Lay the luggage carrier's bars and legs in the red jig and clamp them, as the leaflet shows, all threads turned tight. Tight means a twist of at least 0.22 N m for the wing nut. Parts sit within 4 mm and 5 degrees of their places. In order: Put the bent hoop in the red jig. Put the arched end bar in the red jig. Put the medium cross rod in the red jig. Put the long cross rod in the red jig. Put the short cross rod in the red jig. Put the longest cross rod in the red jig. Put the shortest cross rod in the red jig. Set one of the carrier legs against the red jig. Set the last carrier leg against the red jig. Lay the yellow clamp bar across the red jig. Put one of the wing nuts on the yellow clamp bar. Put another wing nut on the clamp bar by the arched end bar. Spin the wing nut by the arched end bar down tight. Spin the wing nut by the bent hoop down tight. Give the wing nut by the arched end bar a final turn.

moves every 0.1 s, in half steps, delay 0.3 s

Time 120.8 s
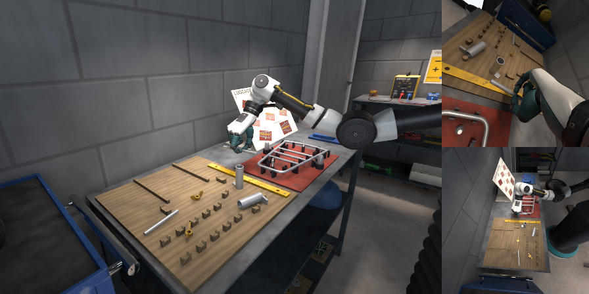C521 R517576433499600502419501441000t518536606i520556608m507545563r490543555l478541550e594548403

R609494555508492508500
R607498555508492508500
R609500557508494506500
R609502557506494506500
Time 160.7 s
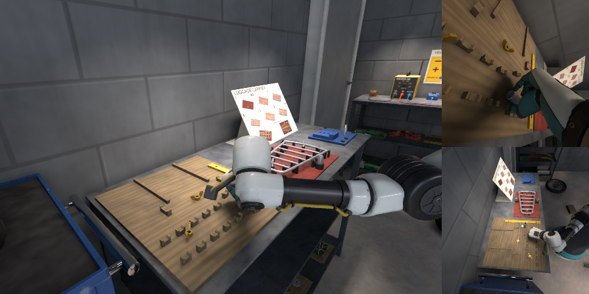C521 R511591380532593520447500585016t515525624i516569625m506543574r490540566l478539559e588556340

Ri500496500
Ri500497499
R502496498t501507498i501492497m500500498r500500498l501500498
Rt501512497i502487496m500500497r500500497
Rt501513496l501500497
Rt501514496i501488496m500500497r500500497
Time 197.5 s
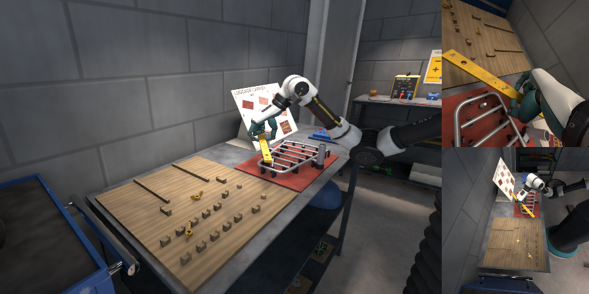C521 R535571445500600500400500503010t518529607i519563609m507545563r490542556l478542551e618570421

R561510519500540500500
R565512521500540500500
R567514521500540500500
R565514521500540500500
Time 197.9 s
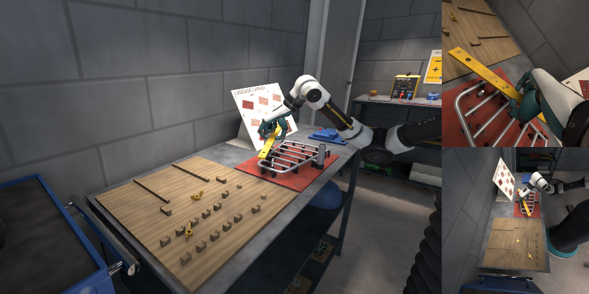C521 R547572451500600500406500533010t519529608i518563609m507545563r490543556l478542551e631570427

R563514519500540500500
R559512517500536498500
R538506508500524498500
R518498501
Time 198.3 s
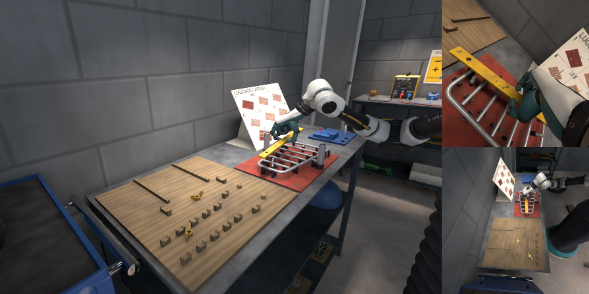C521 R559576456500600500418499557010t519529608i518563609m507545563r490543556l478542551e650565435

R502494498t500515491
R500492498500500500500
hold
hold
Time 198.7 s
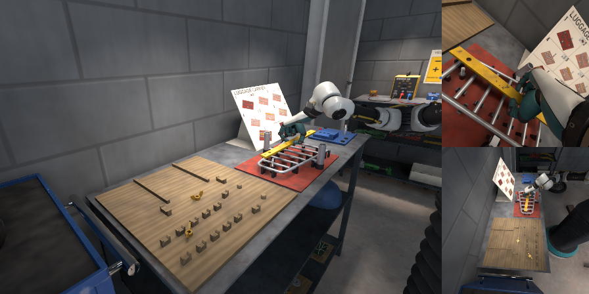C521 R566578458500600500427500568010t520529608i518563609m507545563r490543556l478542551e662554441

hold
hold
hold
R498494496
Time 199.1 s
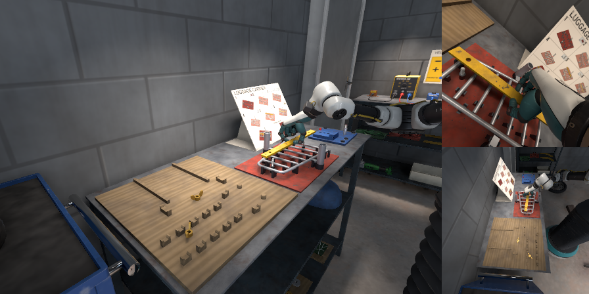C521 R566578458500600500427500568010t519529608i518563609m507545563r490543556l478542551e663552442

hold
hold
R500492498
Rt499515491
hold
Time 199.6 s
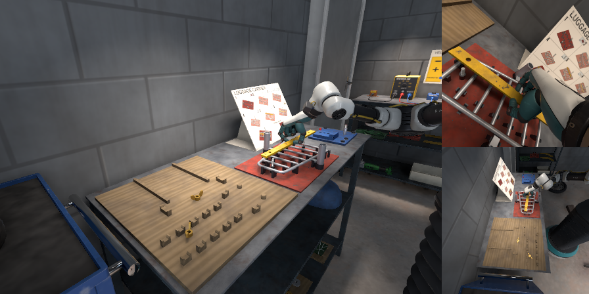C521 R566578458501600500427500568010t519529608i518563609m507545563r490543556l478542551e662553441

hold
hold
hold
hold
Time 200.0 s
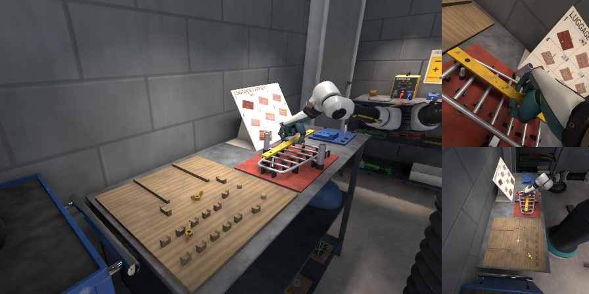C521 R566578458500600500427500568010t519529608i518563609m507545563r490543556l478542551e662553441

hold
hold
hold
R500498498498498500500
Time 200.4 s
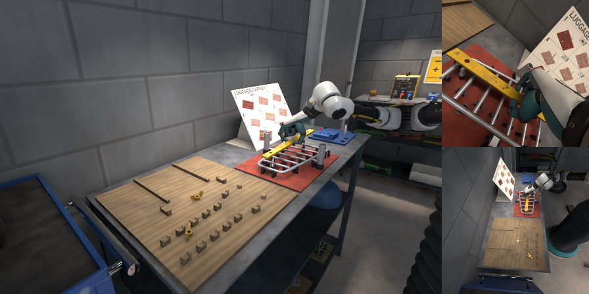C521 R566578458501600500427500568010t519529608i518563609m507545563r490543556l478542551e662553441

R500502498494494500500
R500504500492492500500
R500502500492492500500
R500502500492492500500e513424521
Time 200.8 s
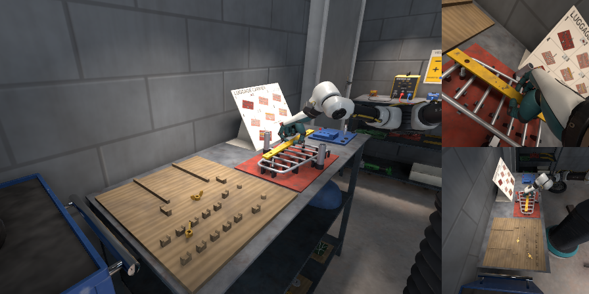C521 R566579458501600499426501567010t519529608i518563609m507545563r490543556l478542551e662552442

R500502498492492498500e511418518
Re505438512
R498496498498498500500
R498498498e500520496
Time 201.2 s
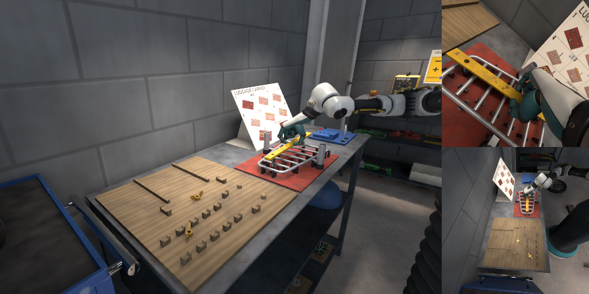C521 R566581458501600494422505563010t519529608i518563609m507545563r490543556l478542551e666539446

R500502498t499515491i504482488e500550490
R500506498e497558488
R500504498
hold
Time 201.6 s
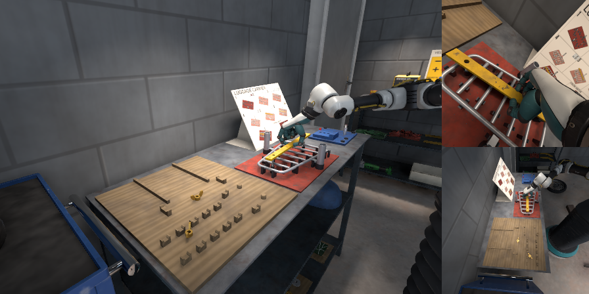C521 R566581458502600492421506562010t518529608i518563609m507545563r490543556l478542551e667532447

R500496496
hold
hold
hold
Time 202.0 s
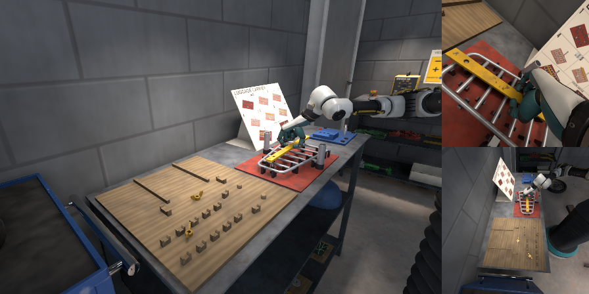C521 R566583458501600492421506562010t518529608i518563609m507545563r490543556l478542551e666540445

R500488498
R500482498
R500478498e501458512
R500478496e501452512
Re498472506
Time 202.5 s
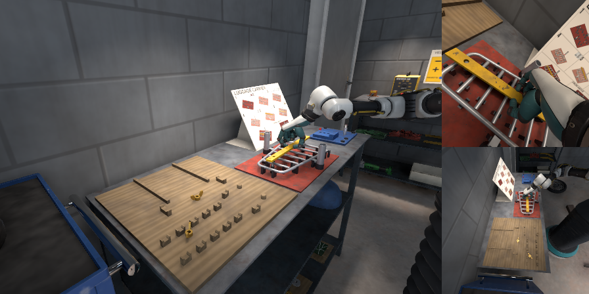C521 R566583458501600492421506562010t518529608i518563609m507545563r490543556l478542551e666540445

Rt498515491
Re498516500
hold
hold
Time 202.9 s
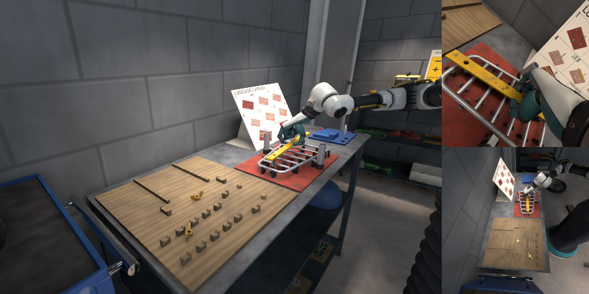C521 R566580458502600492421506562010t518529608i518563609m507545563r490543556l478542551e667533447

hold
hold
hold
hold
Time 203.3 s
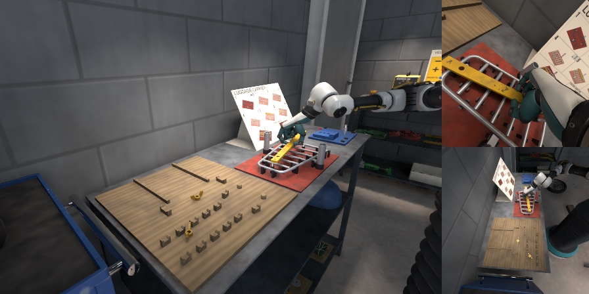C521 R566581458502600492422506562010t515529607i518563609m507545563r490543556l478542551e667535447

hold
hold
hold
hold
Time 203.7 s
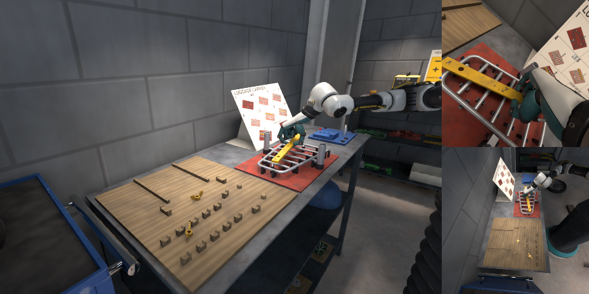C521 R566581458502600492421506562010t515529607i518563609m507545563r490543556l478542551e667535447

hold
hold
hold
hold
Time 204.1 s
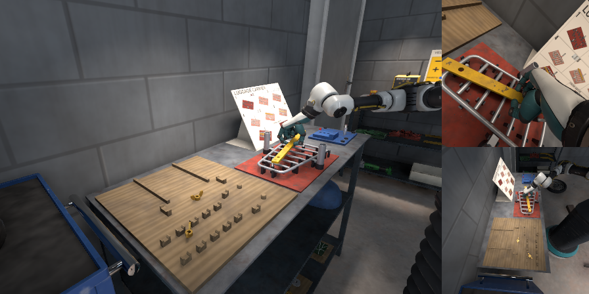C521 R566581458502600492421506562010t515529607i518563609m507545563r490543556l478542551e667535447

hold
hold
Rt502514492
hold
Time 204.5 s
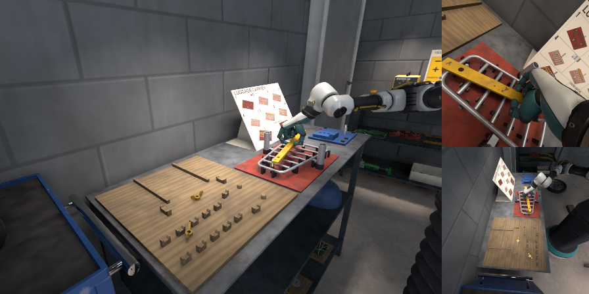C521 R566581458502600492421506562010t515529607i518563609m507545563r490543556l478542551e667535447

hold
R498494496500504502500e500500500
R498494494500506504500
R498496494500510504500e502516496
